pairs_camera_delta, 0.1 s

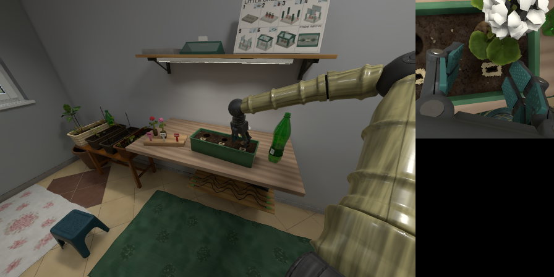R 197 13 820, 24 69 68, 68 38 -62, 70. Base. Head -28 31. Camera 578, 0 -86 -52

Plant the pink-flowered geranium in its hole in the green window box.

position x=-20 y=-11 z=-6 rotation rx=+0.2 ry=-0.9 rz=-0.9 | base forward=+0 left=+0 turn_left=+0.0 | head pan=+0.2 tilt=+0.0
